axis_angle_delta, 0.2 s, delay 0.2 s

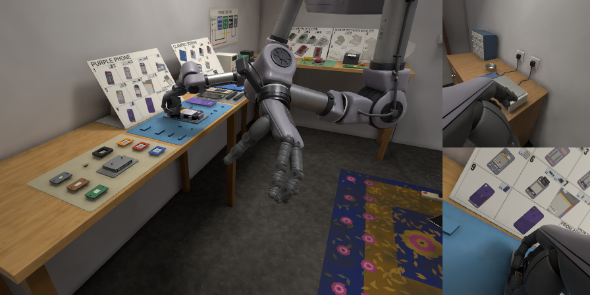R 531 -357 22, 4 4 -100, 70 -72 0, 2, tips 15 33 108, 22 57 110, 5 44 63, -12 42 56, -28 40 51. L 386 430 206, 60 28 -75, 47 -88 5, 96, tips 15 12 123, 26 -105 124, 5 -106 125, -16 -106 122, -40 -102 103. Base. Camera 497 785 457, -14 -87 -48, -99 17 -1

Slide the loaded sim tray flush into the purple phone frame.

right position: -0.2 -0.2 0.0; gripper: 0.0; thumb: 0.2 1.0 -0.5; index: -0.1 -0.9 -0.6; middle: 0.0 0.0 0.0; ring: 0.0 0.0 0.0; little: 0.0 0.0 0.1
left thumb: 0.0 0.0 0.0
base: 0.0 0.0 0.0
